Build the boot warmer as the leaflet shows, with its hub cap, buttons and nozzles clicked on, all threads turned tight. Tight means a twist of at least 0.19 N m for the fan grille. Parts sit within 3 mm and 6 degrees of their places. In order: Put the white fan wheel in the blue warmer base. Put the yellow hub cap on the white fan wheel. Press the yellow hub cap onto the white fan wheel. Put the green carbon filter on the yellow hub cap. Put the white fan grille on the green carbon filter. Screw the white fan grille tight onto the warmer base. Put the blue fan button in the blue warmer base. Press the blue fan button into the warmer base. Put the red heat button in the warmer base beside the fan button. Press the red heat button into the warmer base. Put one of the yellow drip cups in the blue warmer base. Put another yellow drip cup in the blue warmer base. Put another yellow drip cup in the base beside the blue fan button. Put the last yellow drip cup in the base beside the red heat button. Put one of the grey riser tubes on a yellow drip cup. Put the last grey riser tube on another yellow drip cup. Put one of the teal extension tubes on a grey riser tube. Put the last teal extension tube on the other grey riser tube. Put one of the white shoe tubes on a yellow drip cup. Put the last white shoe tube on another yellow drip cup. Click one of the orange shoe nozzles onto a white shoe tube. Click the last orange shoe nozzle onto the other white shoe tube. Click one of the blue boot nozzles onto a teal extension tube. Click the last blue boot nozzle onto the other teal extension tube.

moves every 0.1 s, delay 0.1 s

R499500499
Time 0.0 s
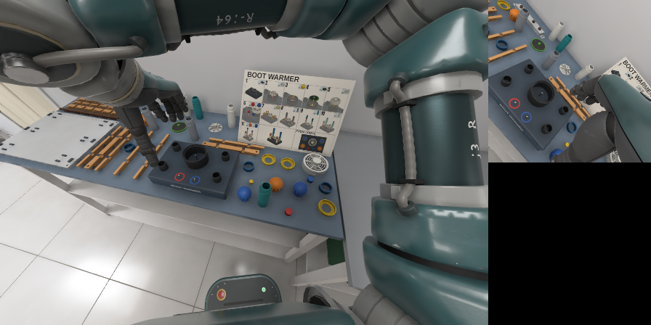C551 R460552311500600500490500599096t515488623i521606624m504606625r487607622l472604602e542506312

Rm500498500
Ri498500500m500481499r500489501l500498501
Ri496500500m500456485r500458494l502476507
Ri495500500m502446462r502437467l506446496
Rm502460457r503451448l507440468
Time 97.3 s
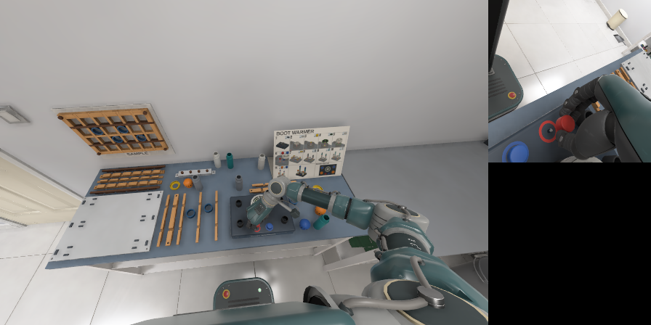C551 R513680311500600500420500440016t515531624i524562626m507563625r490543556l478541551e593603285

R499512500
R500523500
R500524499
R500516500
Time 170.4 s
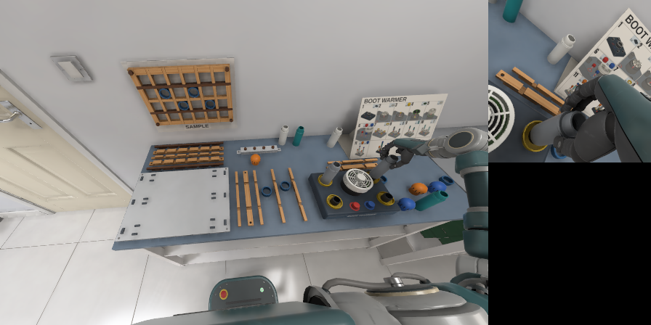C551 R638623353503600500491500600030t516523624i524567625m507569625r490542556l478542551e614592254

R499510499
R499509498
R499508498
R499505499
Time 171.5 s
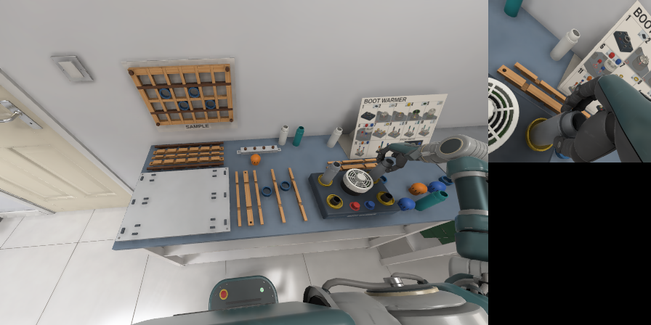C551 R638629353503600500491500600031t516522624i524567625m506569625r490542556l478542551e613594254

Rt500499500i500502500m501502500
Rt500499500i500502500m500502500
R499496498t500498500i500503500m500502500
R499482499t500493500i500508500m500507500r500500503l501498502
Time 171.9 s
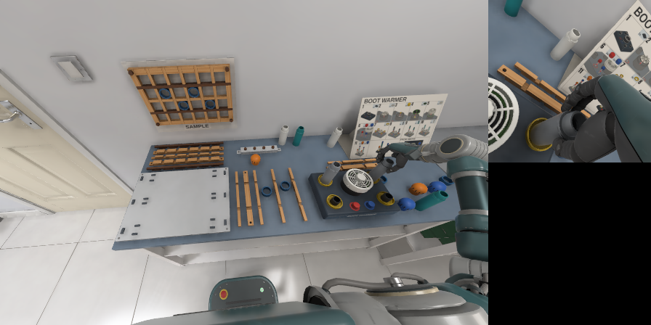C551 R638629353503600500491500600036t516519624i524570625m507572626r490542556l478542551e613594254

R500467498t500493500i500510500m500509500r500499504l500499503
R508465493500501500500m500506500r500497504l500498506
R517475487500502501500t500499500r500499505l500499504
R527487481500503501500r500499504
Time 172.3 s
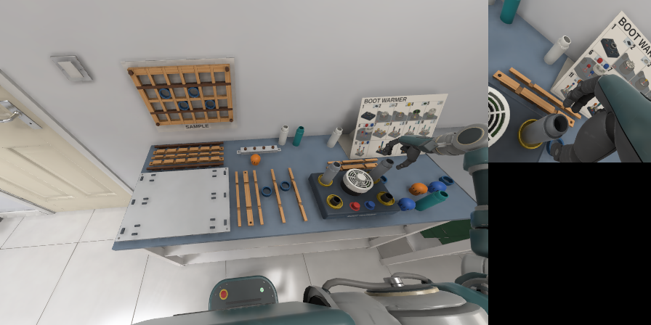C551 R641618352503600500492500600052t516513624i524580625m507580626r490540561l478540556e615590254

R533496478500504500500r500501503l501500502
R538504475500505500500r500500502
R541511474500505501500r500500502
R542516472500505501500l500500501
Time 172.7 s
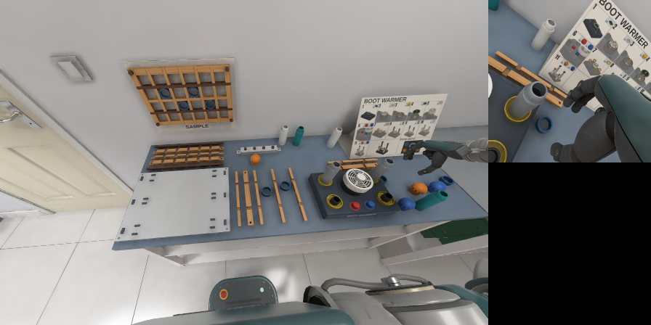C551 R655617343502600500498500600052t515513624i524580625m507580626r490540565l479539558e616588252

R543518472500505500500r500500501l500500501
R544518471500505500500
R543517472500505500500
R537515475499504500500
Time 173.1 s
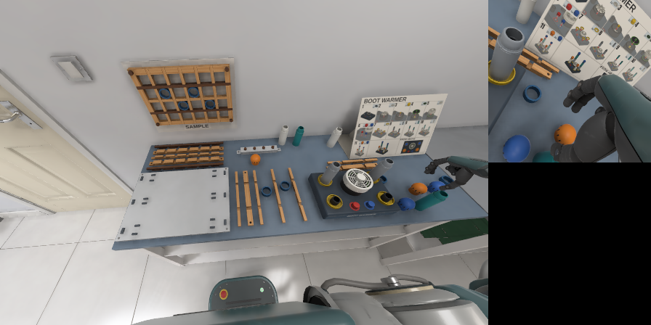C551 R671624334500600500504500600052t515513624i524580625m507580626r490540566l478539559e617587251

R529512480499503499500
R516506488
R504502494
hold
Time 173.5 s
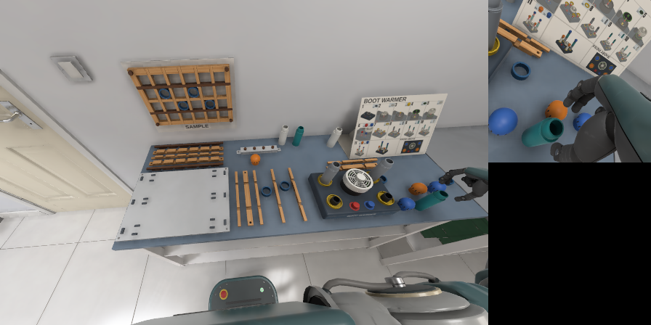C551 R684629326500600499508501600052t515513624i524580625m507580626r490540566l478539559e618582255

hold
hold
hold
R496499498
hold
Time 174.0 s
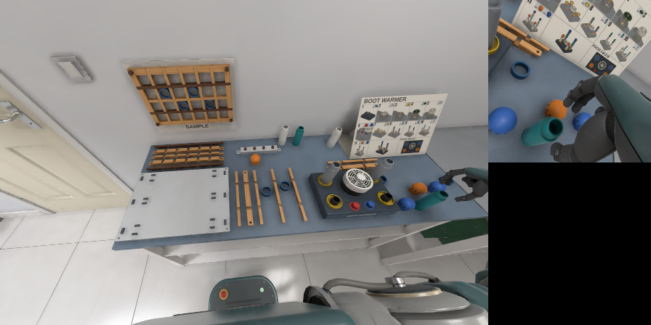C551 R684629326500600499508501600052t515513624i524580625m507580626r490540566l478539559e618582255

R496499498
R497499499
R497499499
hold
R497505498
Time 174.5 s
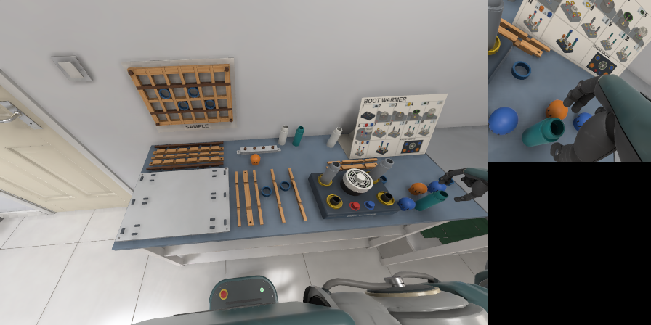C551 R684630326500600499508501600052t515513624i524580625m507580626r490540566l478539559e618582255

R497516498
R497525498
R498527499
R498522499
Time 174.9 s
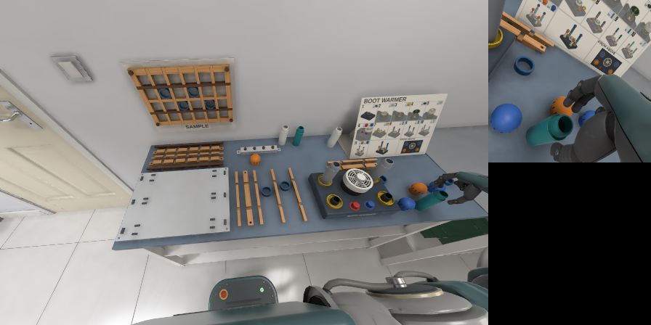C551 R684637326500600499508501600052t515513624i524580625m507580626r490540566l478539559e617584256

R497515498
R497508498
R497503498
hold
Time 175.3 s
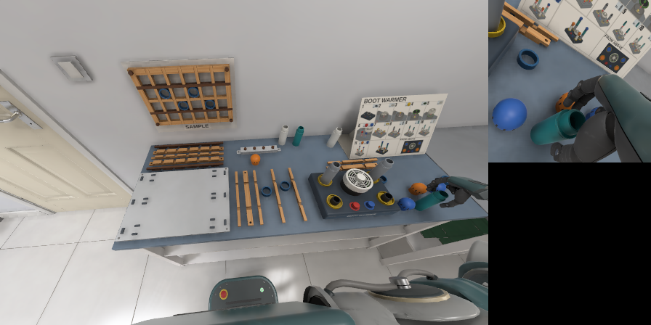C551 R684643326500600499508501600052t515513624i524580625m507580626r490540566l478539559e616586259

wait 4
R497498497
hold
hold
hold
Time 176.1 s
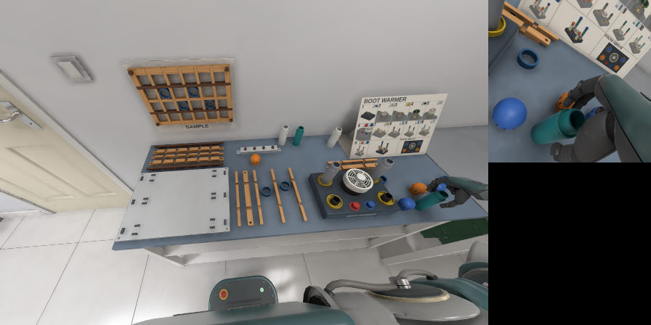C551 R684643326500600499508501600052t515513624i524580625m507580626r490540566l478539559e616586259

Rt500505500i500495500m500494500
hold
Rt499505500i500495500m500494500
Rt499504500i500495500m500494500
Rt500504500i500495500m500494500
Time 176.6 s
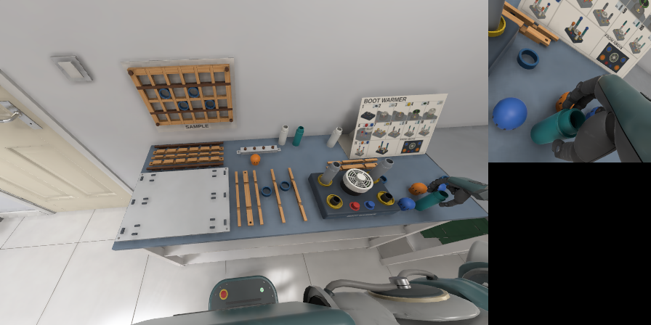C551 R684643326500600499508501600041t515518625i524575625m507573626r490540566l478539559e616586259

Rt500504500i500495500m500494500
Rt500499500i500495500m500499499
Ri500495500
Rt500503499i499500500m500497499
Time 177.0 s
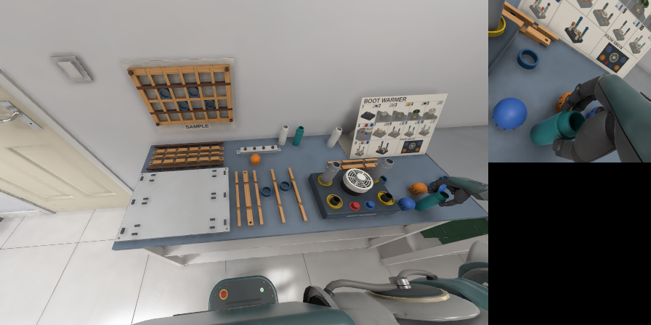C551 R684643326500600499508501600036t515518625i524569626m507570626r490540566l478539559e616586259

Rt502522495i499493498m499490497r500500499l501500499
Rt503535490i498487496m499484495r500500497l501500497
Rt503534489i498485495m499483493
R496491498t503534489i498483495m500482493r500500497l501500497
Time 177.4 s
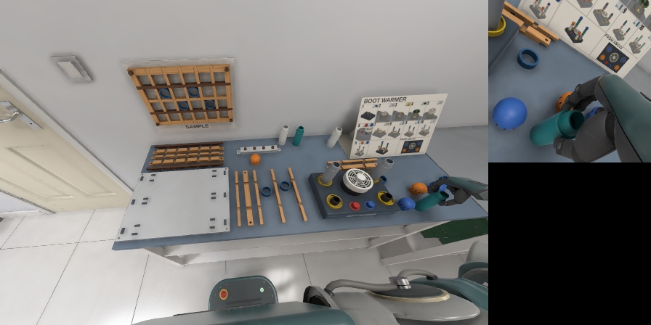C551 R684643326500600499508501600032t515522624i524568625m506569625r490540565l479539558e616586259

R496479498t503534488m500481493r500500497
R494467500500501500500t503535487m499481492l500500498
R488461504t504536486i497483494m499481492r500500497l500500498
R480459509500502500500t504537486i497482494l500500498e504495484
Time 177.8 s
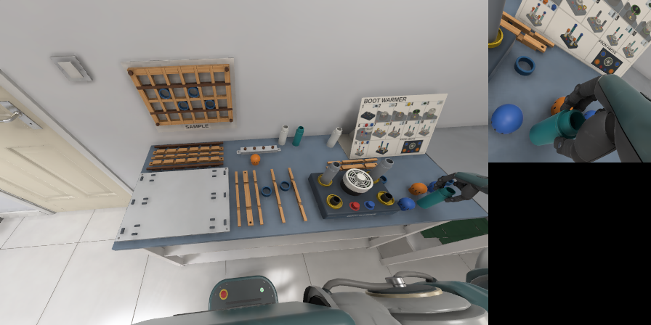C551 R683634326500600499509501600031t515522624i525568625m506568625r490540561l479539554e616585256

R474459513500503500500m500480491r500501497l500501498
R469460516501503500500t505539484i496480493m499478490l500501498
R465462519501503501500t505543481i496478492m499476489
R462463520500504501500t506544480r500501499l500501499
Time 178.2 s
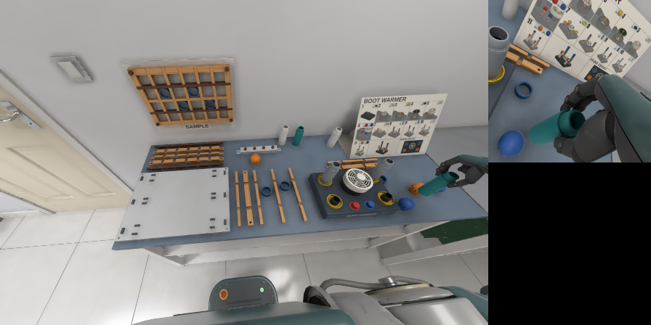C551 R672618332501600500513500599030t515522624i524568625m506568625r490541558l479540552e618584249

R462462521500504500500
R462463521500504500500r499501499l500501499
R462463521500504501500
R462466521500504501500
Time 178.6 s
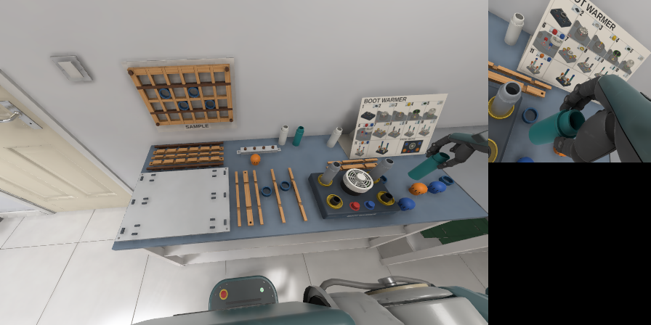C551 R657603341501600499519501598030t515522624i526568625m509569625r490542557l478542551e619582249

R462471521500504500500r500501499
R464478520501504500500
R467484518501504500500
R476491512
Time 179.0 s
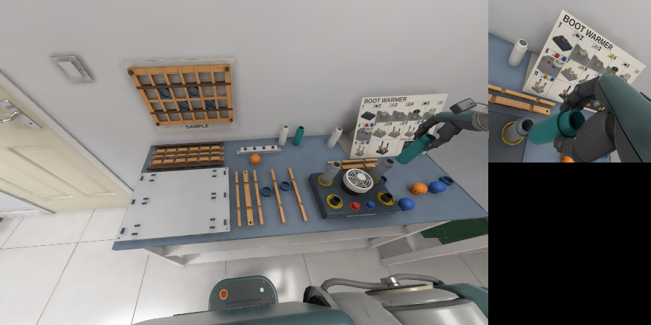C551 R643593350501600499524500597030t515522624i526568625m509569625r490543556l478542551e621575252

R488495505
hold
hold
hold
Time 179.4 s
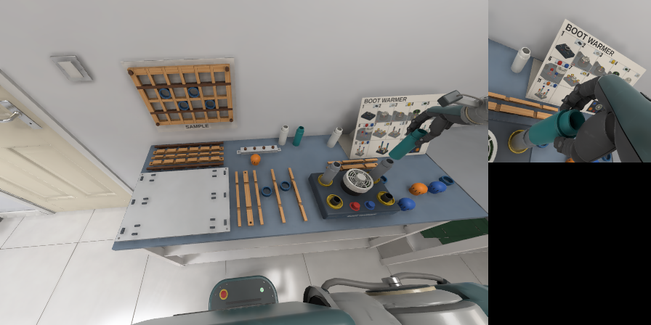C551 R638591353501600500526500597030t515522624i526568625m509569625r490543556l478542551e621572253

hold
R499500499t507544480m496475488
R500500499
hold
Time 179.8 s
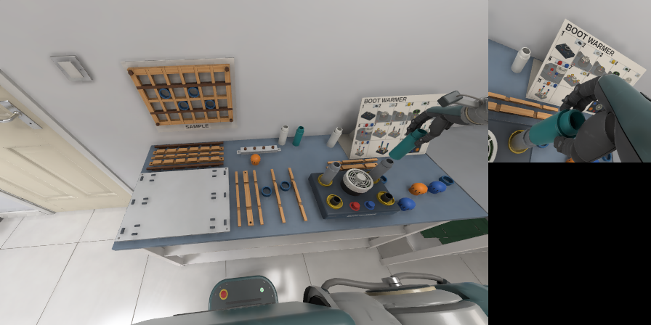C551 R638591353500600500526500597030t516523624i525568625m504567625r490543556l478542551e621572253

Ri496477491m503479490
hold
hold
R500511499t502544480
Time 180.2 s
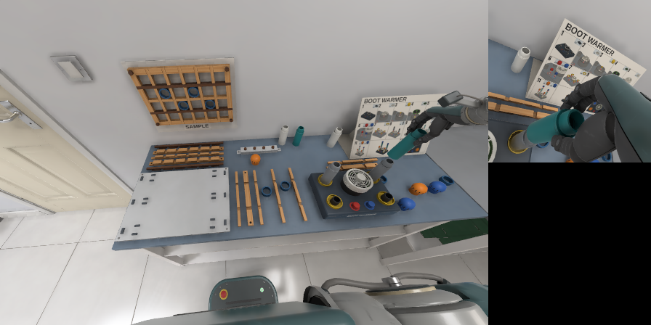C551 R639591353500600500526500597030t519522624i525568625m506567625r490543556l478542551e621572254

R501522498499500500500e499507497
R500523498
R499513498t501544480
R498509499
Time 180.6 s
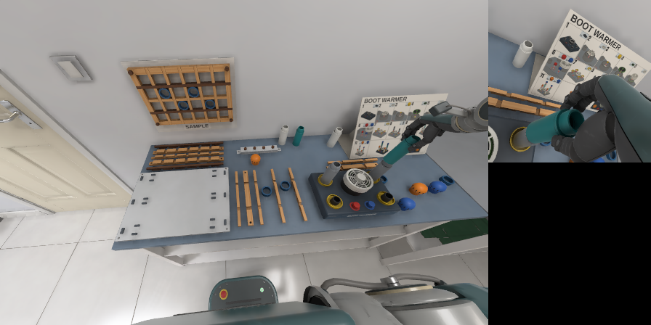C551 R639598353500600499526501597030t519522624i525568625m506567625r490543556l478542551e621574253

R499510498
R500514498
R501517499
R501520499t503544480i496478492
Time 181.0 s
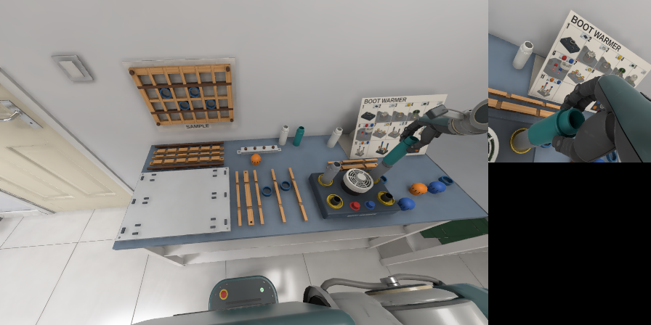C551 R640599354501600500525499597030t518522624i525568625m507567625r490543556l478542551e622575253

R501523499
R501525498
R501527498
hold
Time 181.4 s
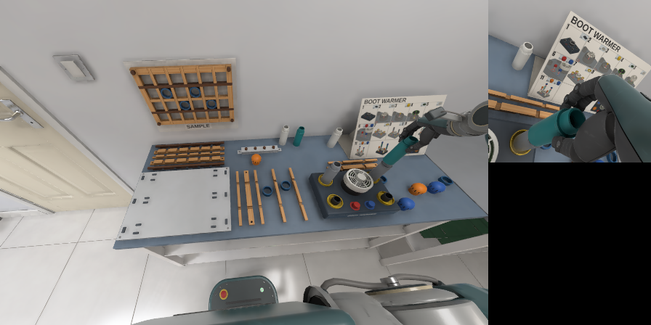C551 R640600355501600502525498597030t518522624i526567625m507566624r490543556l478542551e622576254

hold
hold
hold
R496500498t503535487i496483495m498484493
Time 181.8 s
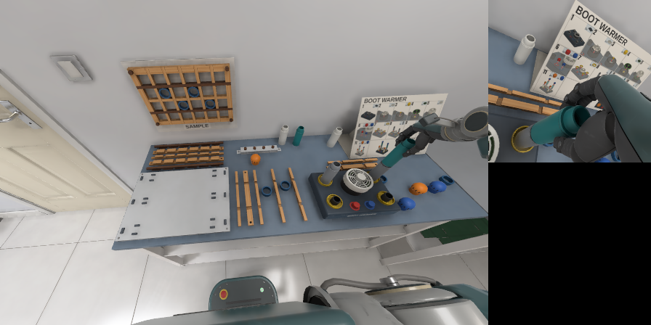C551 R640605353500600500525500597030t516522624i526568625m507567625r490543556l478542551e620578252

R497498498t501512498i498494499m499494498
Rt501499500i500501500m501500500
Rt501499500m501501500
Rt500499500i500502500m501502500
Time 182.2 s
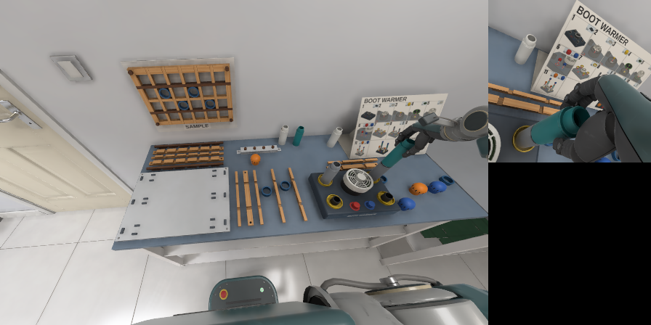C551 R639605353500600499525501597034t516520624i526570625m507567625r490543556l478542551e620578252

R498498498t500499500i500502500m500503500
R498494498t500495499i500505500m500506500r500499501l500499501
R497491498501500500500t500492499i499511500m500511500r500497503l501497503
R498492499t499494500i498509500r500498506l500499504
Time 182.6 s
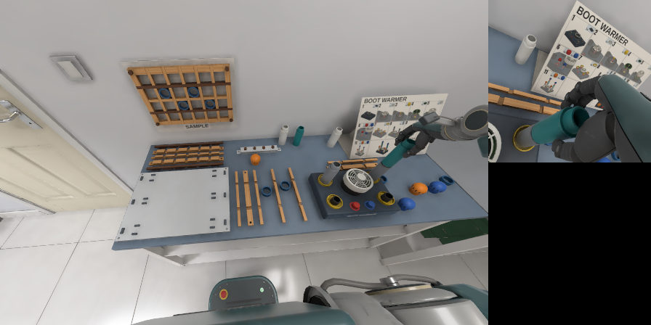C551 R639605353500600499526501597039t516518624i526573625m507571625r490542556l478542551e620578252

R498497499i498504500m499505500l500499503
Rt500500501r500500503l501500505
Rt500501500r500500502
Rt500505500i500497500m500497500r500500504l501500504
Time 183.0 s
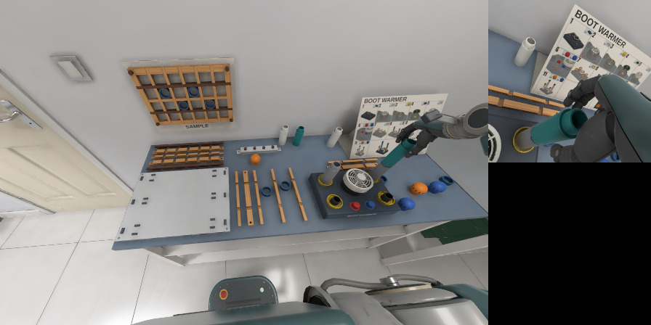C551 R639603353500600499526501597053t515512624i524581625m506580625r490540562l478539556e620577252

Rt500506500i500495500m500495500
Ri500495500
Rt500504500i500495500m500495500r500500501
Rt500504500i500495500m500495500
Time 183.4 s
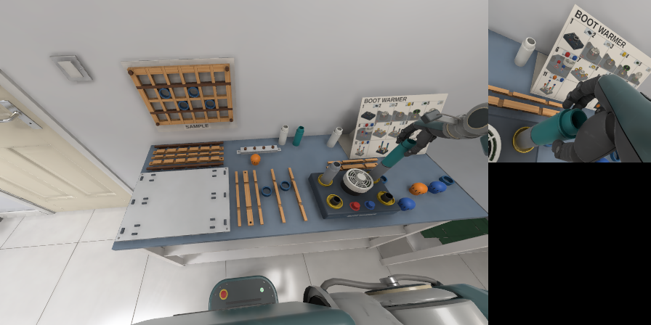C551 R639603353500600499525500597043t515517624i524576625m506576625r490540565l479539559e620577252

Rt500504500i500496500m500495500
Rt500504500i500496500m500495500
Rt500499500i500496500m501500500
Ri500496500m500501500
Rt500509499i499497500m500496499
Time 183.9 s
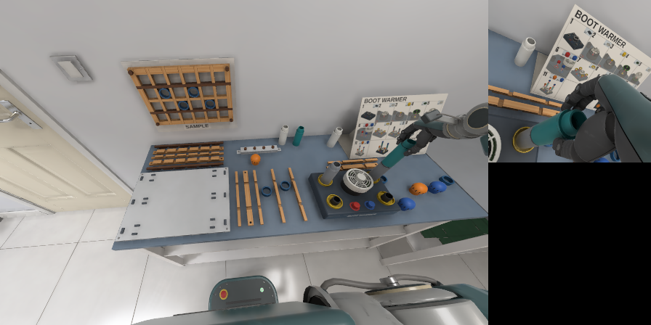C551 R639603353500600500525500597036t515519625i524569625m507571625r490540566l479539560e620577252

Rt502527493i498491497m499487496r500500498l500500498
Rt503530491i498489496m499486495r500500497
Rt503530490i498486496m499485495r500500497l501500497
R499500498t503531490i498484496m500484494r500500497
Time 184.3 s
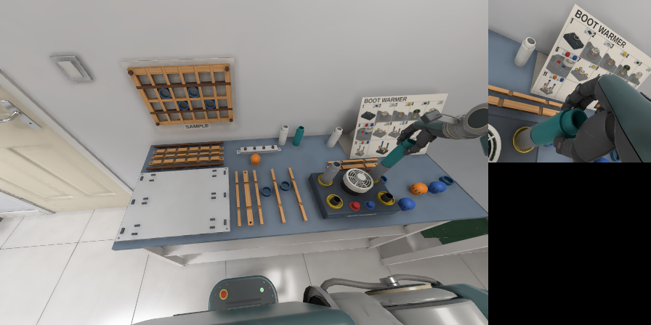C551 R639603353500600499526501597031t515523624i524569625m506570625r490540564l479539558e620578252

R499502498r500500497l501500498
R499505499r500500497l500500498
R499508499t502533488i498483495m500483493r500500497l500500498
R499511499t503537485i498481494m500481492r500501497l500500498
